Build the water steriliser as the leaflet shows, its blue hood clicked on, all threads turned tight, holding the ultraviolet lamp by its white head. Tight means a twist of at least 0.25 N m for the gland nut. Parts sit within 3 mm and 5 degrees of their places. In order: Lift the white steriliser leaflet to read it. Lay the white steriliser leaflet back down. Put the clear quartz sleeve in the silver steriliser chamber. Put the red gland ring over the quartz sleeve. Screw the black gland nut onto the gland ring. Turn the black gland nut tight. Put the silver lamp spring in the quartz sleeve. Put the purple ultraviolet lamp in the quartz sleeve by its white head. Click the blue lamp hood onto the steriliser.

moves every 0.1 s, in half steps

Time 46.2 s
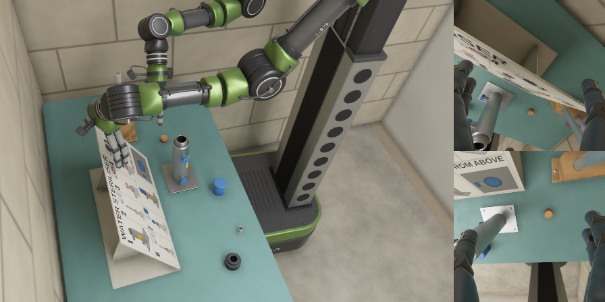C551 R477736482494599489469509595126t500425646i512574647m488574647e543682558 L448728432489599499425492566126t500575645i512426647m488426647e548670453

R501496502t500501500i500499500m500499500 L503496501t500499500i500501500m500501500
R491488513498498505500t500509500i500491500m500491500 L518492496494500505500t500491500i500509500m500509500
R472472534496496515500t500512500i500488500m500488500 L544486485486498511500t500488500i500512500m500512500
R451456555493492526500t500511500i500489500m500489500 L576484474477496518500t500489500i500511500m500511500
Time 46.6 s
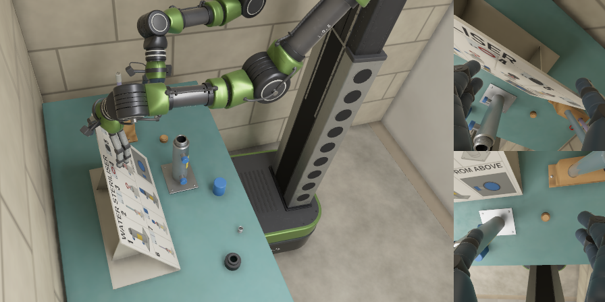C551 R475734483491599488468509594116t500433646i512566647m488566647e544682559 L450727431487599496425492566116t500568646i512434647m488434647e552673454

R434444570492488535500t500510499i500490499m500490499 L601488464473494522500t500489500i500511500m500511500
R427444573493486537500t500511500i500489500m500489500 L616500459471492523500t500491500i500511500m500511500
R422452573497486535500t500511500i500489500m500489500 L620514455473492522500t500502500i500511500m500511500
R427472560499486530500t500512500i500488500m500488500 L619530451476490519500t500505500i500511500m500511500
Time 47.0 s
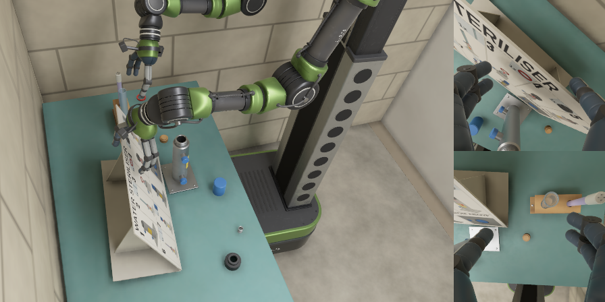C551 R461725497471594482458504591087t500447646i512551647m488551647e545683564 L470727423473594478423492563095t500561646i512448647m488448647e573684461

R437496544499488525500t500511500i500489500m500489500 L613542449479490517500i500511500m500511500
R458508527500490518500t500511500i500489500m500489500 L609550449480490514500t500489501i500502500m500502500
Rt500511500i500488500m500488500 L607554450484492512500t500477501i500507500m500507500
Rt500512500i500488500m500488500 L610566451485492510500t500478501i500506500m500504500
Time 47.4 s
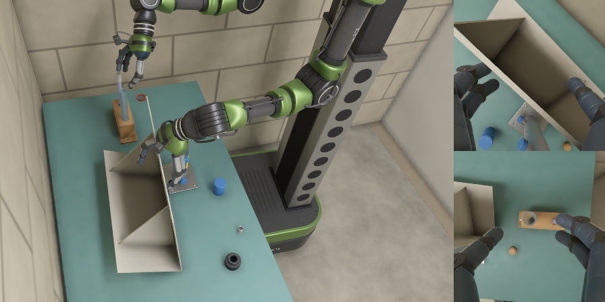C551 R453726501463591480453501588064t500459646i512540647m488540647e543683566 L486732415467589468420491559089t500557646i512448646m488455647e591688468

Rt500504499i500497499m500497499 L608580447486494507500t500491501i500507501m500501500
Rt500513497i500490498m500490498 L603588441486496507500t500502500i500508501m500496500
R496500493t500503500i500498500m500498500 L601594438489494505500t500496499i500513500m500504499
Rt500511498i500491499m500491499 L601616433489492501500t500493499i500512500m500506499
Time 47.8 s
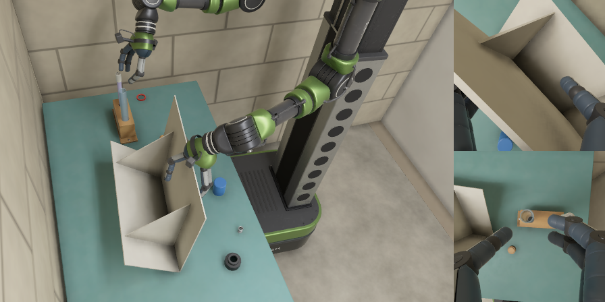C551 R454725503462590479453501588043t500470645i512530646m488530646e543683566 L506738408464586464417488554071t500546646i512457646m488458647e601688475

Rt500517495i500486497m500486497 L476502496501500497500t500491499i500510500m500508500
Rt500520494i500483496m500483496 Lt500490499i500510500m500510500
Ri500488497m500488497 Lt500489498i500511499m500511499
R495498498t500505499i500495499m500495499 Lt500489498i500513498m500511498
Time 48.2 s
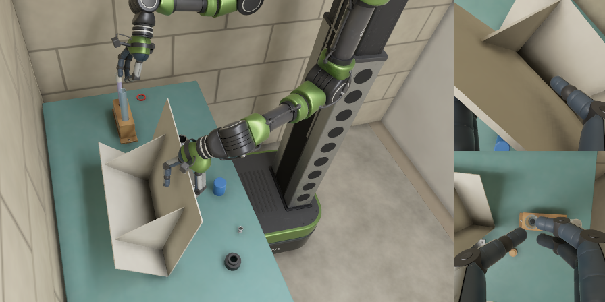C551 R452726499463591480453500588009t500489639i512515643m488515643e542683565 L500738406466588466417488554048t500533644i512466646m488469646e600689473

Lt500489498i500513498m500511498
Rt500485506i500509504m500509504 L511490513t500490499i500514498m500510499
Rt500479506i500517504m500517504 Lt500490498i500513498m500509499
Ri500515503m500515503 Lt500493500i500510499m500507500
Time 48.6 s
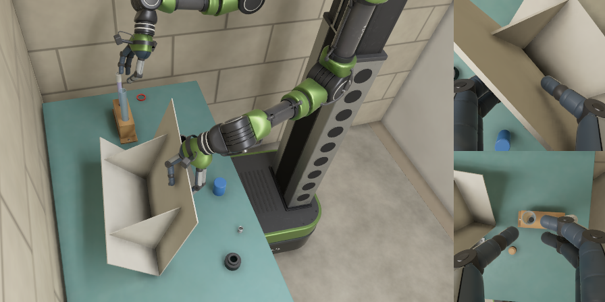C551 R454725502463591480453500588033t500475645i512525646m488525646e543683566 L501737408466587464417489554025t500521642i512478645m488481644e600689474

Lt500497501i500506500
Lt500502502m500501501
hold
Rt500499500 Li500502501m500500501
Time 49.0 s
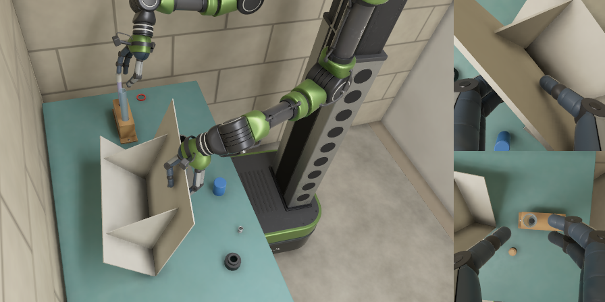C551 R453726501463591480453500588045t500469645i512530646m488530646e543683566 L500737407466587464417490554023t500522644i512481645m488483645e600688474

Lt500502501i500501501m500499501
Li500500501
Lt500502501
hold
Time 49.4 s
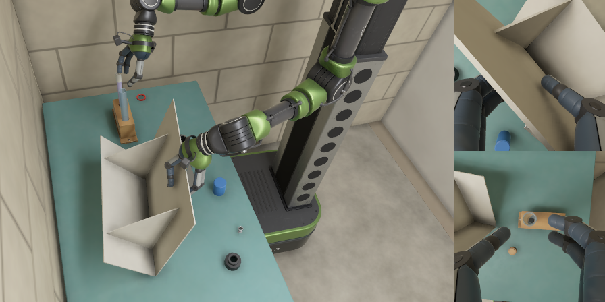C551 R453726501463591480453500588046t500468645i512531646m488531646e543683566 L500737408466587464417490554025t500523645i512480647m488482646e600688474

L496496500499502498500m500499500
L491492500500500496500t500501500
L484486499502500490500
L479484499503498488500
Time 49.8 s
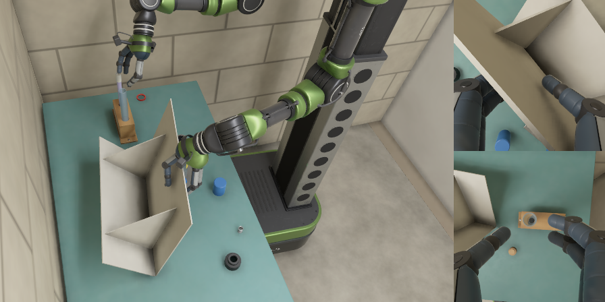C551 R453726501463591480453500588046t500468645i512531646m488531646e543683566 L499736407469588465416492554027t500524645i512480647m488481646e599688473

L478482500504498485500
L478484500505496482500
L480484501504494480500t500518500i500481500m500479501
L483484502505492478500t500504501i500494500m500493501
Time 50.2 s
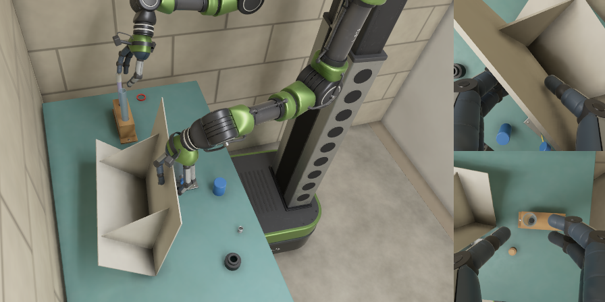C551 R453726501463591480453500588046t500468645i512531646m488531646e543683566 L495734407479592466415500552042t500532646i512473647m488473647e592688468

L483486502506490475500t500507500i500489500m500488500
L485490501506490475500t500509500i500488500m500488500
L484492499507490474500i500487500
L483494497507490474500m500491500
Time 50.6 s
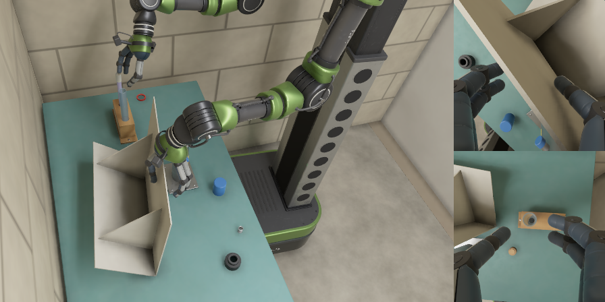C551 R453726501463591480453500588046t500468645i512531646m488531646e543683566 L492733407496595469412511547063t500541646i512461647m488461647e584687463

L477496493509490473500
L471498490509492473500
L465500488509494473500
L458502487508498476500
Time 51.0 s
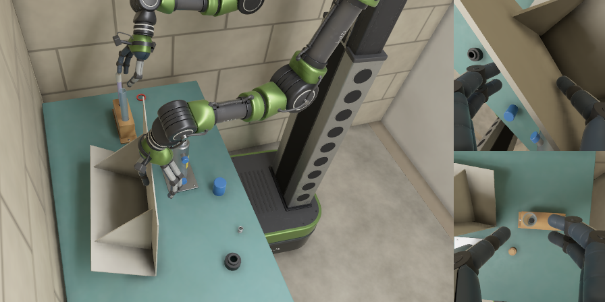C551 R453726501463591480453500588046t500468645i512531646m488531646e543683566 L487734405512596474413523544067t500543646i512458647m488458647e572683457

L455504484508498476500
L453506485508500476500
L455508486507500479500
L458510487507500479500
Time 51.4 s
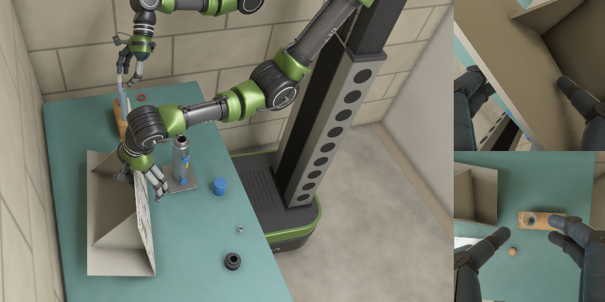C551 R453726501463591480453500588046t500468645i512531646m488531646e543683566 L479735402526594479417533545067t500543646i512458647m488458647e557675449

L463512487506500481500
L467514487507500483500
L471512490506500486500
L476510492505500488500
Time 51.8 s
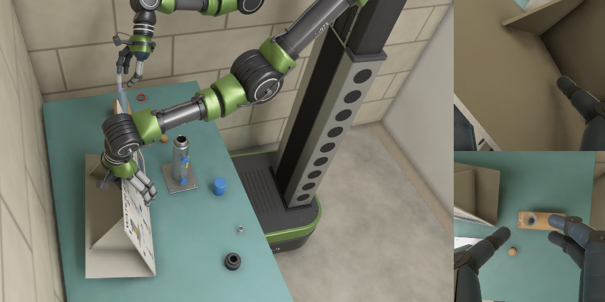C551 R453726501463591480453500588046t500468645i512531646m488531646e543683566 L473738400536592483421540546067t500543646i512458647m488458647e544664443

L485506496503500492500
hold
L501500502
hold
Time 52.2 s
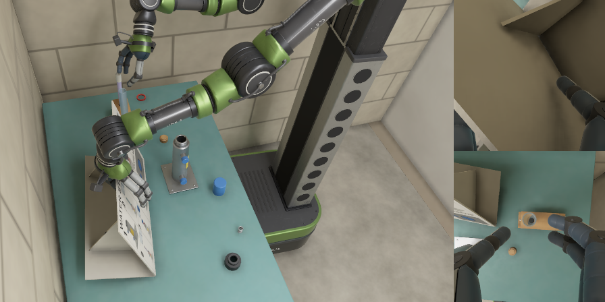C551 R453726501463591480453500588046t500468645i512531646m488531646e543683566 L471739400539591484422542547067t500543646i512458647m488458647e537657440

hold
hold
L500492504497490504500t500492500i500508500m500508500
L496486506494480505500t500498500i500502500m500502500
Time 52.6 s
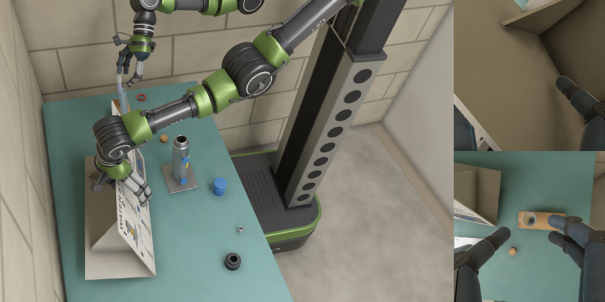C551 R453726501463591480453500588046t500468645i512531646m488531646e543683566 L471738400538591485420541544061t500540646i512461647m488461647e538657440

L491478509492470511500t500489498i500508499m500508499
L489472510490466512500t500495500i500505500m500505500
L487470511489462514500t500495500i500505500m500505500
L487470511489462514500t500501500i500505500m500505500
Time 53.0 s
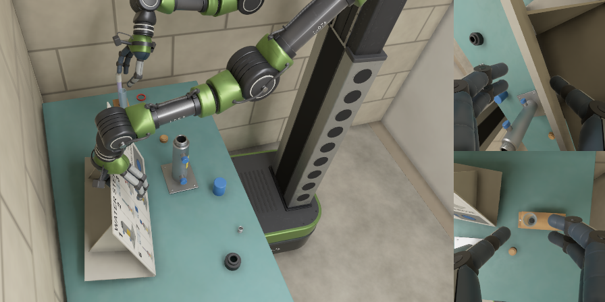C551 R453726501463591480453500588046t500468645i512531646m488531646e543683566 L469735401535593487410537524050t500534646i512467647m488467647e541662443

L485470510489462514500t500493499i500505499m500505499
L485470510488462512500t500484496i500511498m500511498
L485470510488462512500t500478494i500514497m500514497
L487470511488462512500t500502501i500499501m500498501
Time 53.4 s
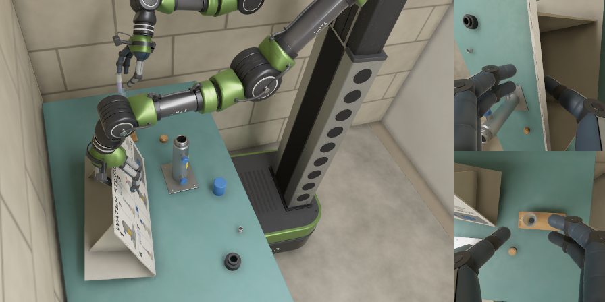C551 R453726501463591480453500588046t500468645i512531646m488531646e543683566 L466730402531594488405531501024t500519642i512478645m488478645e543665446

L487472511490464512500t500511503
L488474508492470511500t500516504m500492502
L494484505495480507500t500510502
hold
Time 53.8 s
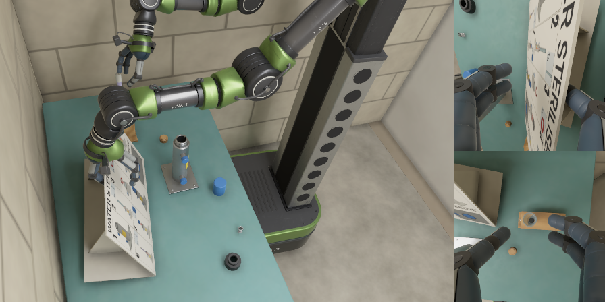C551 R453726501463591480453500588046t500468645i512531646m488531646e543683566 L463727403527596489405525484048t500536646i512471647m488471647e544666448

L502496504t500501501
Lt500498500
Lt500497500
Lt500496499
Lt500495499
L504494503t500495499
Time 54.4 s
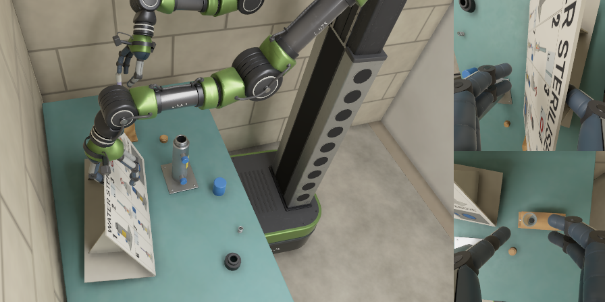C551 R453726501463591480453500588046t500468645i512531646m488531646e543683566 L463727404527596489405525483047t500534646i512471647m488471647e544667448

L504492505t500496499
Lt500496499
hold
L504494503
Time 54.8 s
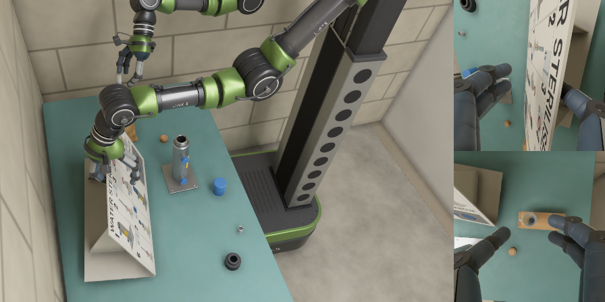C551 R453726501463591480453500588046t500468645i512531646m488531646e543683566 L464727404527596489405525483043t500530645i512471647m488471647e545667449

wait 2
Lt500499500i500505500m500504500
Lt500501500m500505500
Li500506500m500505500
Li500506500m500505500
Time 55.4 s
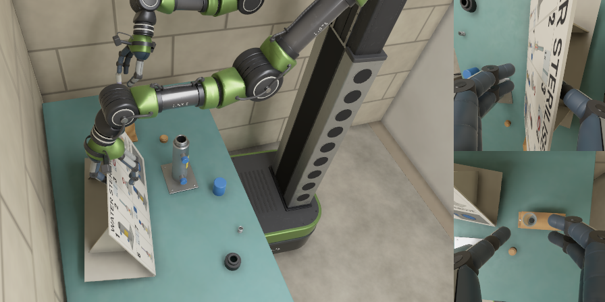C551 R453726501463591480453500588046t500468645i512531646m488531646e543683566 L464727404527596489405525483039t500531645i512474647m488474647e545667449

Li500506500m500505500
Li500506500m500505500
Li500506500m500505500
Li500506500m500505500
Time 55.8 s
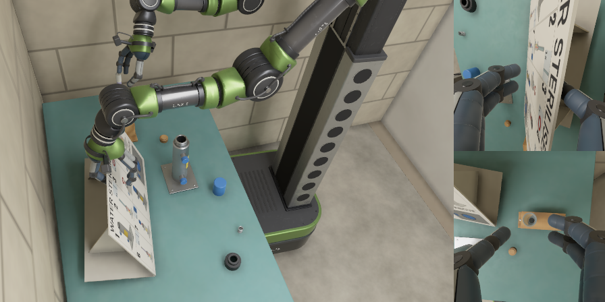C551 R453726501463591480453500588046t500468645i512531646m488531646e543683566 L464727404527596489405525483034t500532645i512481647m488479647e545667449

Li500506500m500505500
Li500506500m500505500
Li500506500m500505500
Li500506500m500505500
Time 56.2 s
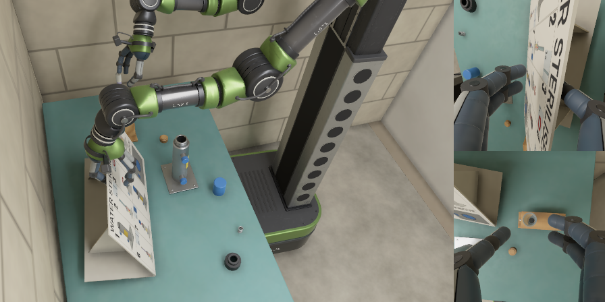C551 R453726501463591480453500588046t500468645i512531646m488531646e543683566 L464727404527596489405525483027t500532645i512489647m488486647e545667449

Li500506500m500505500
Li500506500m500505500
Lm500505500
Lm500505500
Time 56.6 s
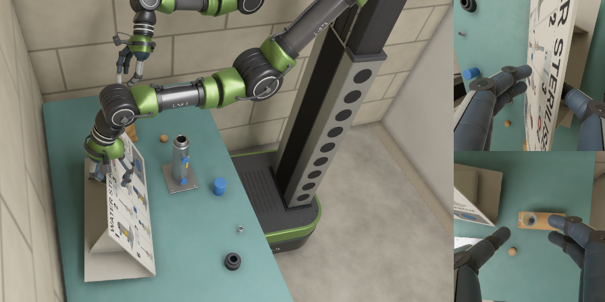C551 R453726501463591480453500588046t500468645i512531646m488531646e543683566 L464727404527596489405525483021t500532645i512495647m488491647e545667449

Lt500498500i500502499m500502499
Lt500491498i500507496m500505497
Lt500483496i500512494m500510495
Lt500479493i500514492m500513493
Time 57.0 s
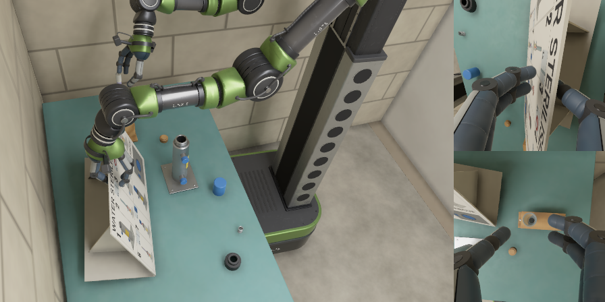C551 R453726501463591480453500588046t500468645i512531646m488531646e543683566 L464727404527596489405525483008t500525644i512501644m488497644e545667449

Lm500510495
Lt500487496i500512495m500509497
Li500513495m500507498
hold
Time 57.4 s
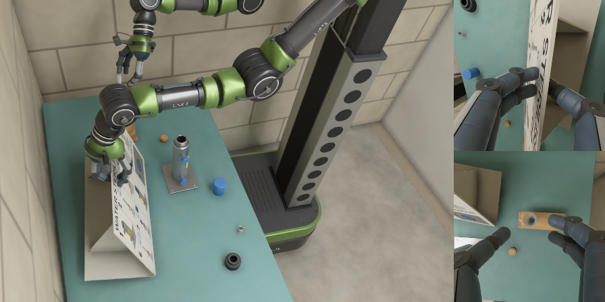C551 R453726501463591480453500588046t500468645i512531646m488531646e543683566 L464727404527596489405525483000t500519643i512504643m488504642e545667449

Lt500486495m500507497
Lt500485494i500512493m500507497
Lt500484494
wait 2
L504490503
L504484503
L509480505
